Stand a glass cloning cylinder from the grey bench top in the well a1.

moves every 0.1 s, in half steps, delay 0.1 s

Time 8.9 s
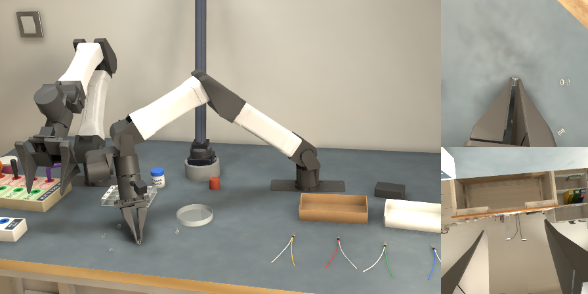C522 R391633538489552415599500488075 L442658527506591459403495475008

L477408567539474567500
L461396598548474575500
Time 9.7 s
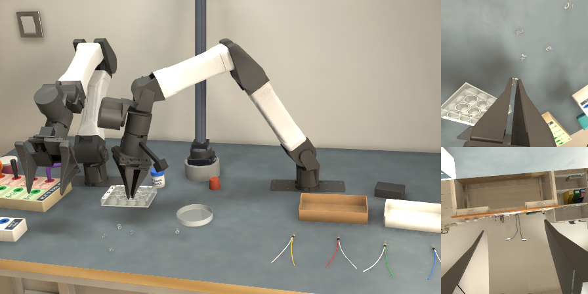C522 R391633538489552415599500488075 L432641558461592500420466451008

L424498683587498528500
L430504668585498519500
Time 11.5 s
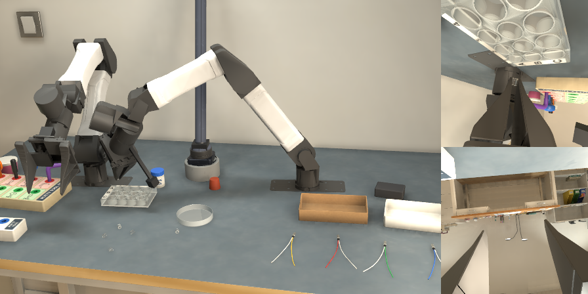C522 R391633538489552415599500488075 L420647593451569553425497434008

L493558513
L493548508499496496500
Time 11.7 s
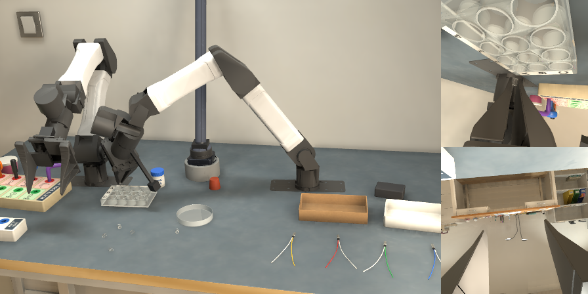C522 R391633538489552415599500488075 L420649594451570553425498434008

hold
hold
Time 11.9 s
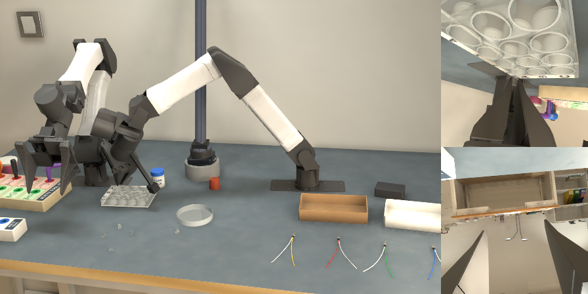C522 R391633538489552415599500488075 L419650594451569553425497434008

L503536503
hold
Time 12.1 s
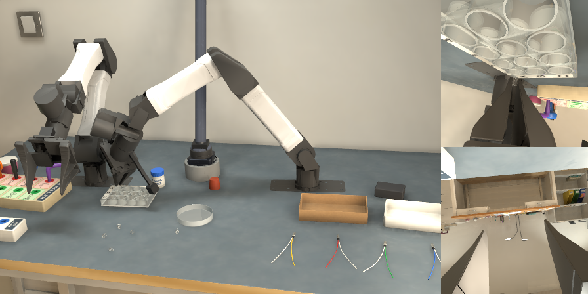C522 R391633538489552415599500488075 L418650594450569552425496434008

hold
L504536499498500494500
L505536493495502494500
L504542492
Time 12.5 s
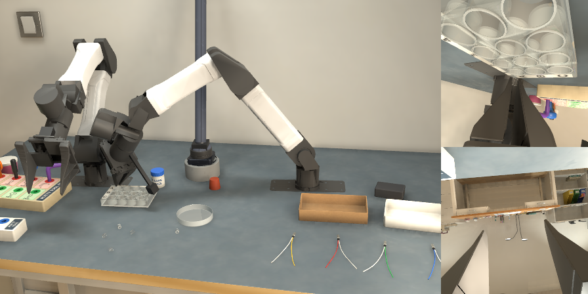C522 R391633538489552415599500488075 L418650594450569552425496434008

L507548492494502492500
L507552492495502491500
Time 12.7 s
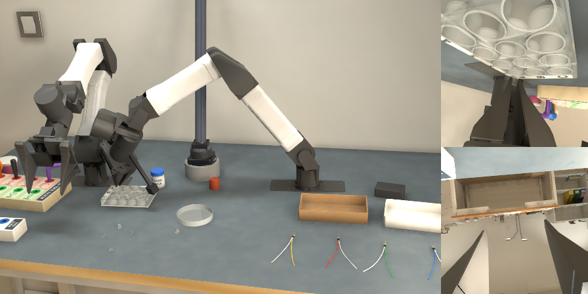C522 R391633538489552415599500488075 L418651594450569552425496434008

L506552495495502491500
L506548495
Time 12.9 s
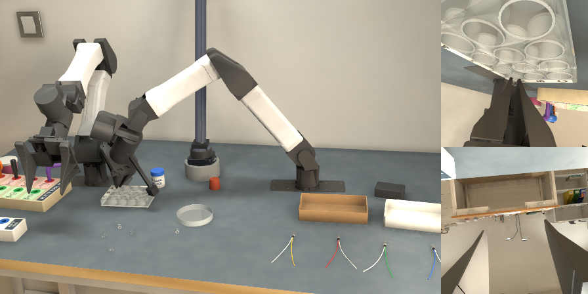C522 R391633538489552415599500488075 L418652594451570552425497434008

hold
hold
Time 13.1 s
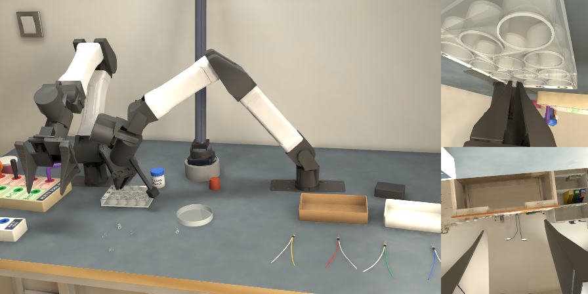C522 R391633538489552415599500488075 L418654594452570552425497434008

L506538498499500493500
L506538501501500492500
L507538502502500490500
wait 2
L503516500502500496503
L498496501500500500500
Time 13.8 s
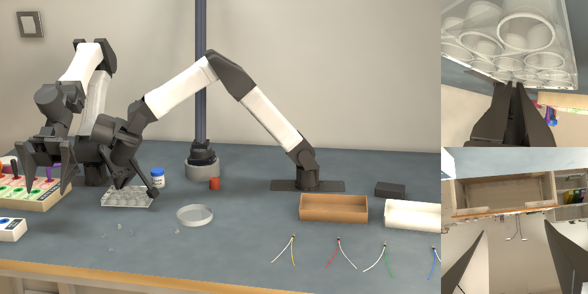C522 R391633538489552415599500488075 L418654594452570553425498434008

L498492501500500503500
hold
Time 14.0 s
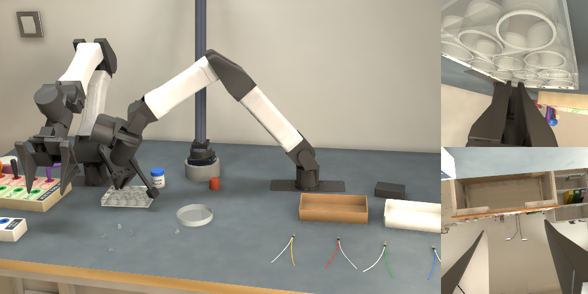C522 R391633538489552415599500488075 L418653594451570553425497434010

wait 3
L500494500500500500497
hold
hold
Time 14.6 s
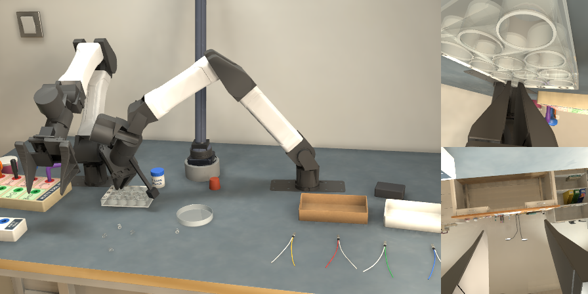C522 R391633538489552415599500488075 L418653594451570553425497434004

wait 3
L498460501499500506500
L498430501
L503408500499498506500
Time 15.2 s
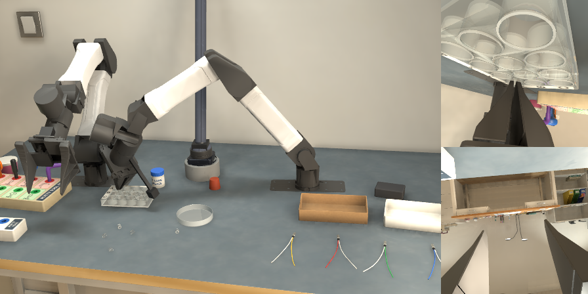C522 R391633538489552415599500488075 L418653594451570553425497434004

L504390499497494505500
L510380497494490505500
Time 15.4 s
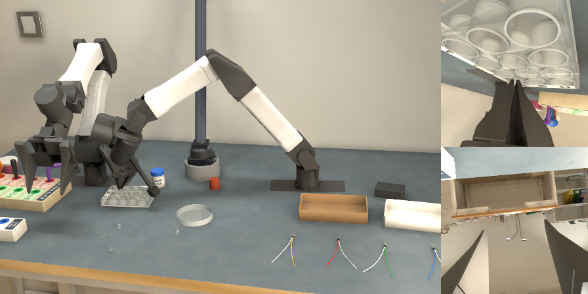C522 R391633538489552415599500488075 L419652594453570553425499434004

L522384495490486500500
L534396491488482494500
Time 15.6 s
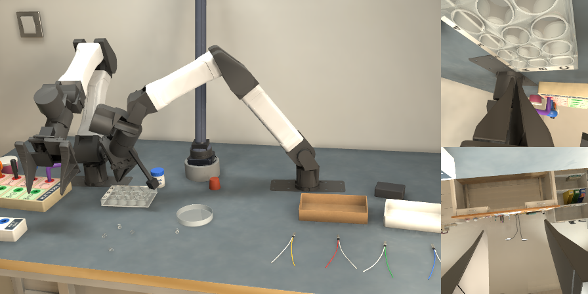C522 R391633538489552415599500488075 L419643593450570551426496433004

L544410488487480490540
L550420485486478489540
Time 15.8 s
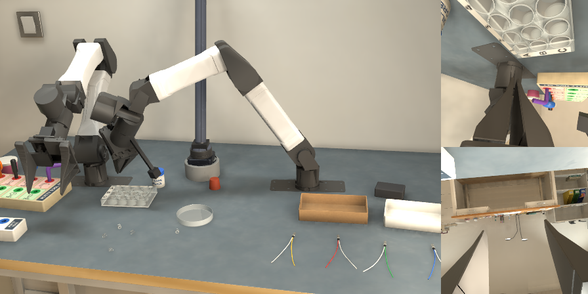C522 R391633538489552415599500488075 L421639593450571549427496431004

L553426483484478487537
L547428482486478489500
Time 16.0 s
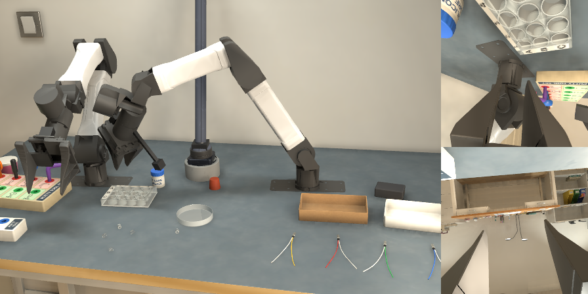C522 R391633538489552415599500488075 L425635592451575544431497428046

L541430484485480491500
L530440489
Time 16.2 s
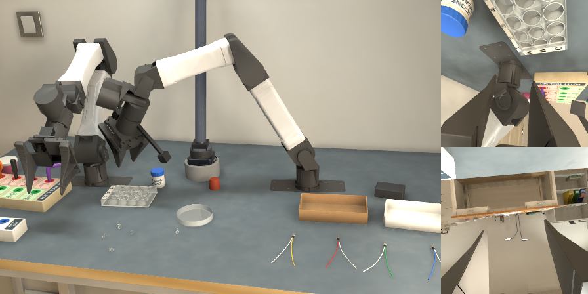C522 R391633538489552415599500488075 L427632590451578540434497425046

hold
hold
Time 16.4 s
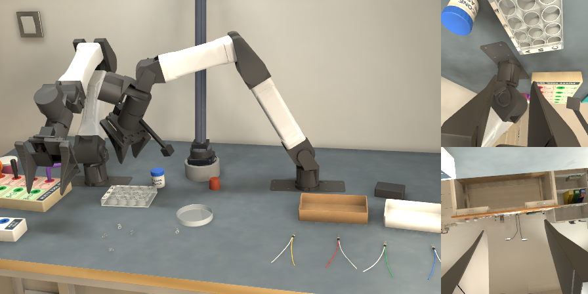C522 R391633538489552415599500488075 L429631590452579537435496424046

hold
L497488515495488494500
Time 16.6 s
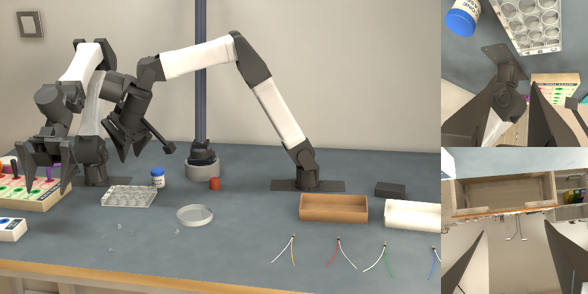C522 R391633538489552415599500488075 L430631589452580536436497423046

L487504529494480487500
L480506545492470483500
